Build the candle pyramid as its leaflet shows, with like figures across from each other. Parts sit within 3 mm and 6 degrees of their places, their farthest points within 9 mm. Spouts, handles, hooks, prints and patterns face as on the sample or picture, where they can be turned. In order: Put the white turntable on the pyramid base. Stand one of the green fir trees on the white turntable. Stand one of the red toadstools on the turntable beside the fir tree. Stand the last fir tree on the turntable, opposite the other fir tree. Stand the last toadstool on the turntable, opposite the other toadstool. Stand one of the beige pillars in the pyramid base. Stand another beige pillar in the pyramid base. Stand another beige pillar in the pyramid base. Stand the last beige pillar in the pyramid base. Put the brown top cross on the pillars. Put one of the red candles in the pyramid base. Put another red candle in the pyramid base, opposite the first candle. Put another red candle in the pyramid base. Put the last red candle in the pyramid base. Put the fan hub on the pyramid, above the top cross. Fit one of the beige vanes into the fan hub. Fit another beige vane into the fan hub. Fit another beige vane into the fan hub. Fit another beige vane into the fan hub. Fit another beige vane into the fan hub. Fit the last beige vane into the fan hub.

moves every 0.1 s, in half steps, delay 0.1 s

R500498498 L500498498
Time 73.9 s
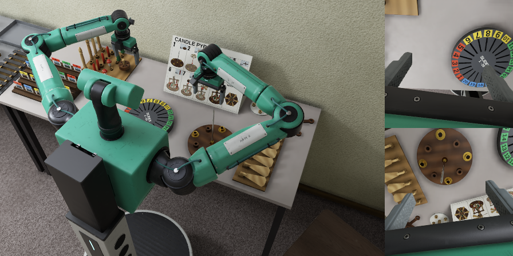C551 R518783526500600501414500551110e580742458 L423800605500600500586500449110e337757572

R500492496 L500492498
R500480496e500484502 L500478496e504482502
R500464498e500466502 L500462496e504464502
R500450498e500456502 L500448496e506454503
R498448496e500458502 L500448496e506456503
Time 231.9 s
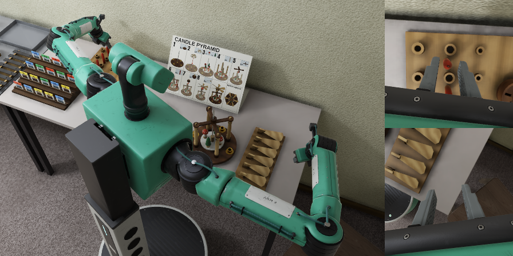C551 R609814470491591541598500522040e589750359 L381848687519593532586500449030e361758585

L500520498
hold
hold
hold
L498498496500500500470
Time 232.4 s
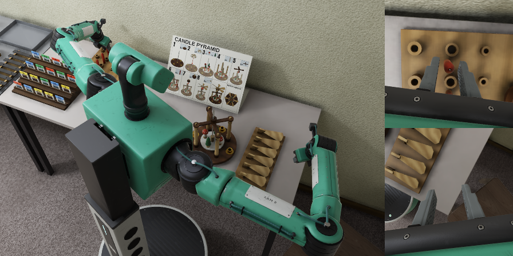C551 R609814470491591541598500522040e589750359 L381852687519593532586500449030e362759586

hold
hold
L500496498
hold
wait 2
L500492498
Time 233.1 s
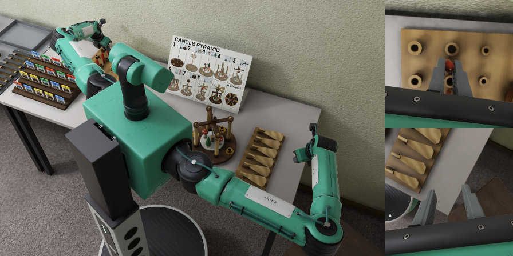C551 R609814470491591541598500522040e589750359 L380852687519593532586500449013e362759586

L500486498
L500474498
L500462498
L503442492
L512428485
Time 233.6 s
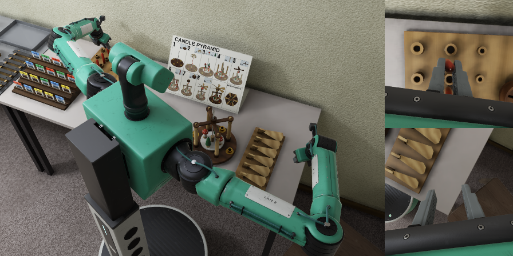C551 R609814470491591541598500522040e589750359 L381844686519593532586500449013e358757583

L528428467
L546442447
L562456431
L571466424e462496463
Re504504502 L574472420e468504466
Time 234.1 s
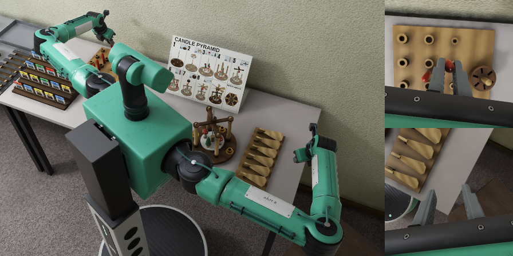C551 R609814470491591541598500522040e589750359 L392831674519593533586501449013e348753575

L576474418e475502473
L576472418e482500478
L574472416e488500484
L574474416e491500487
L574474418e497502494
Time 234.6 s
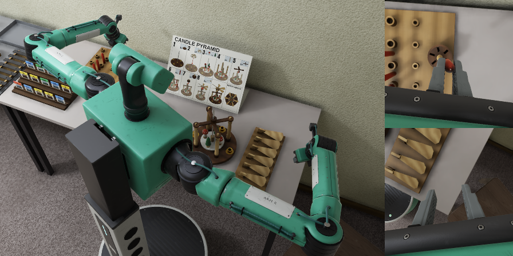C551 R609814470491591541598500522040e589750359 L414823651519593533586501449013e340753567

L574474418
L574474420
L574474420
L574474418
L574472418
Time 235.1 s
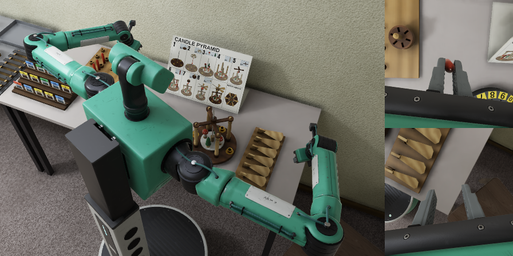C551 R609814470491591541598500522040e589749359 L432817631519593533586501449013e341753567

L574472420
L574474420
L574474420
L574472418
L574472418
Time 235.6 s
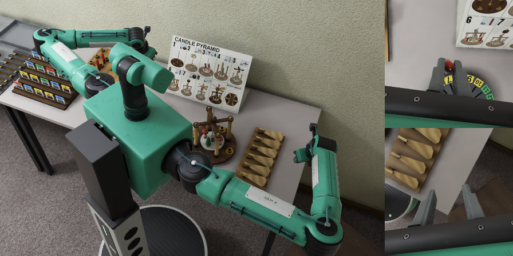C551 R609814470491591541598500522040e589749359 L454809607519593533586501449013e351752578

Re500500502 L574474420e570490554
L567476425e573486551
L542482452
L512494481
hold
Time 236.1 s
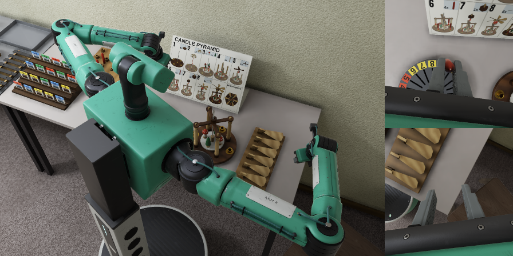C551 R609814470491591541598500522040e589749359 L468805593519593533586501449013e365750588

hold
hold
hold
L500500502
hold
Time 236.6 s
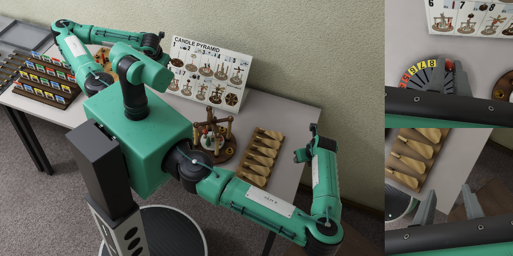C551 R609814470491591541598500522040e589749359 L467805593519593533586500449013e365750588

hold
hold
L528488465
L558476432498500500500e584484544
L574472418e613476551
L574472416e621476546
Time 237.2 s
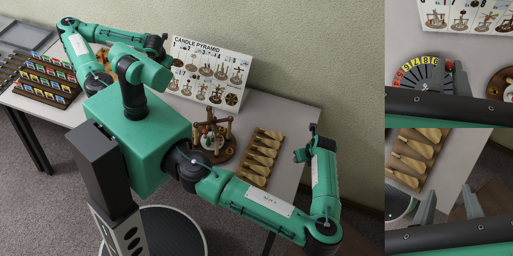C551 R609814470491591541598500522040e589750359 L475802584519593532586500449013e379747595

L572472416e628476539
L568472415e629474531
L564472413e635474520
L561472410e634472509
L557472408e635472498
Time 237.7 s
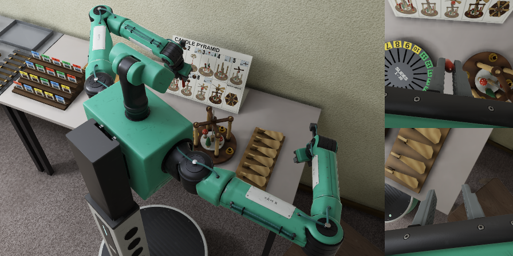C551 R609814470491591541598500522040e589750359 L494795561519593532586500449013e415740602

L551472405e635468485
L544472402
L536472399
L528474397
L520484396
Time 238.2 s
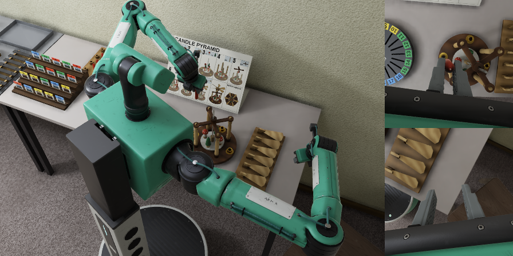C551 R609814470491591541598500522040e588750359 L506788538519593532586500449013e444733597

L513510403
L510538417
L506570434
L504590450e566548465
L500604466
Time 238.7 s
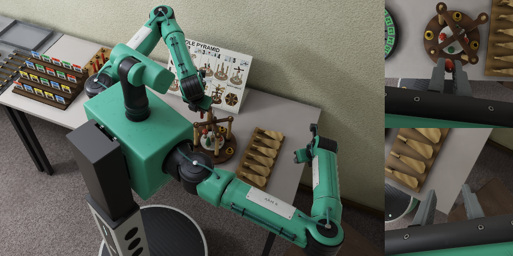C551 R609814469491591541598500522040e589750359 L511794514519593532586500449013e472734584

L499606478
L498608486
Re502498502 L497608492e518570488
L496608496e512570487
L496602498e507564489
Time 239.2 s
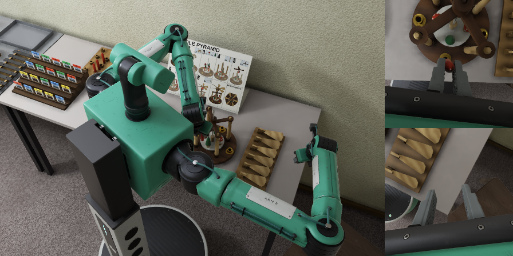C551 R609814470491591541598500522040e589750359 L512827508519593532586500449013e483756578

L496582500
L496554502
L496526500
hold
L498498500
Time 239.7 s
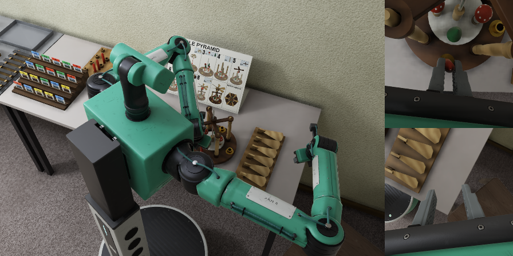C551 R609814470491591541598500522040e589750359 L511843508519593532586500449013e483764577

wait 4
L496498502
hold
hold
hold
L496506496
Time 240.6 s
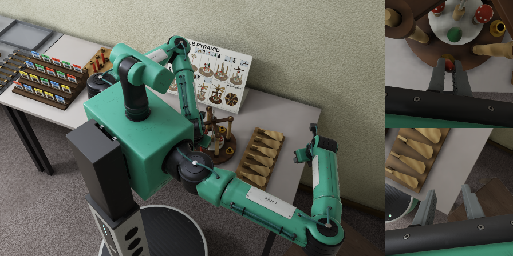C551 R609814470491591541598500522040e589750359 L511843508519593532586500449013e483764577

L497512494
L496516496
L496516498
L496516500
L498514500
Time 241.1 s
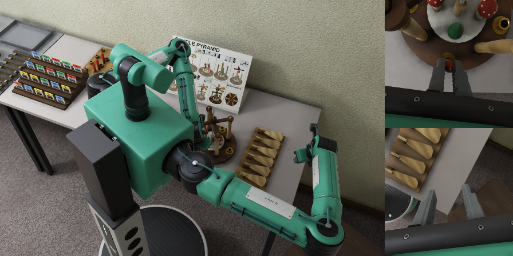C551 R609814470491591541598500522040e589750359 L511847507519593532586500449013e483767576

L498518500
L496522500e502508496
L496524500
L496522500
L496512500
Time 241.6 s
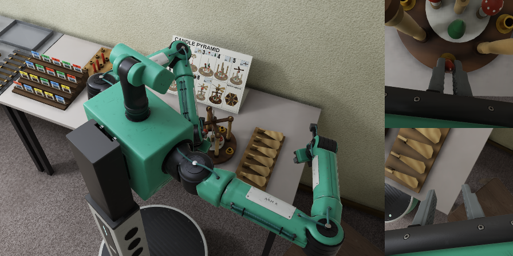C551 R609814469491591541598500522040e589750359 L511850507519592533586500449013e484769575

L496506500
hold
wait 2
L496502500500500500500
L496498500500500500514
hold
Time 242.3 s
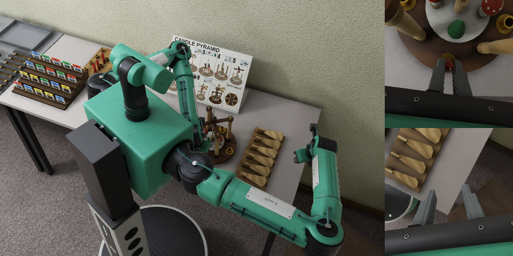C551 R609814470491591541598500522040e589750359 L511850507520593533586500449013e484769575

hold
hold
L498494500
L498478500
L498456500
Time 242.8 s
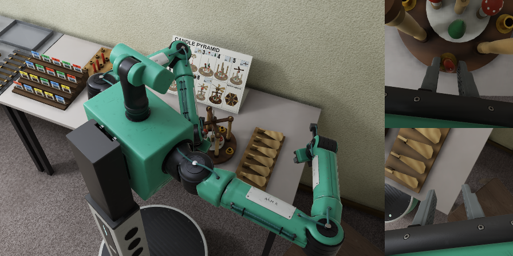C551 R609814470491591541598500522040e589750359 L511848507519593532586500449027e484768575

L498426502e499452508
L498404504e496434514
L495392511e486426520
Re502502504 L489394523498500502500e468428531
L483404544496500502500e441434543
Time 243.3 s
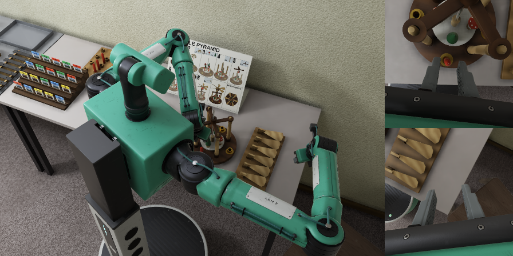C551 R609814469491591541598500522040e589750359 L510824509519593532586500449027e480752580

L476420566496500502503e413438558
L470444585494500503500
L467468597493500505500
L464490603493498505500
L464504605493498505500
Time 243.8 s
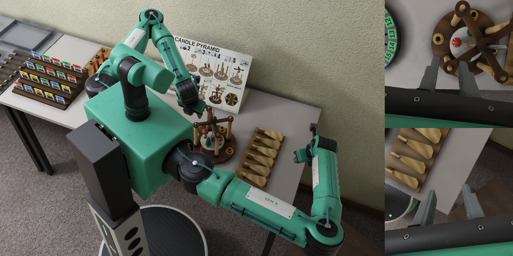C551 R609814470491591541598500522040e588750359 L503811532516595526586500449030e449742597

L458512602494500503500e357508534
L452516599494500503500e359508522
L445516594493500505500e357510514
L437518589491500505500e361514500
L432516585493500505500e364512492
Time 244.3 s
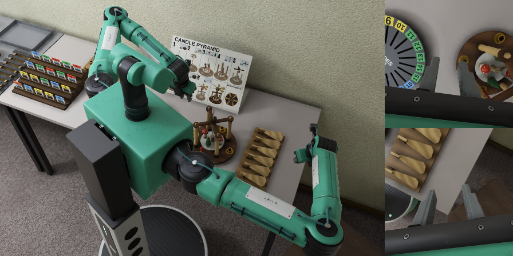C551 R609814470491591541598500522040e588750359 L490815558512598519586500449030e410745602

L426516584493500505500e369516481
L423516578493500505500e374516473
L417516573493500505500e379512466
L416514569494500503500
L412514566493500505500
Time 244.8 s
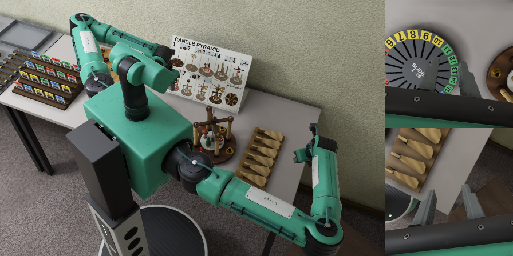C551 R609814470491591541598500522040e589749359 L469820579508599512586499449030e376749594

L408516562493500505500
L408514562493498505500
L406514562493498505500
L407514560493500505500
L409514560493500505500
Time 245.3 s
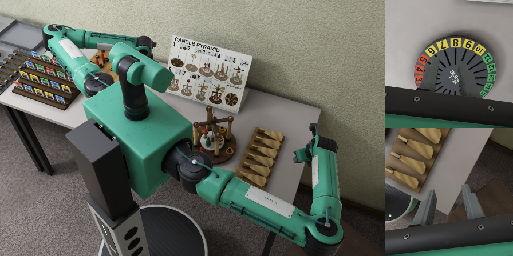C551 R609814470491591541598500522040e589750359 L445824596503600505586500449030e352752579

L409514560493500505500
L409514560493500505500e460510459
L407514560493500505500e468510464
L407514560493500505500e475508471
L409514560493500505500e482504480
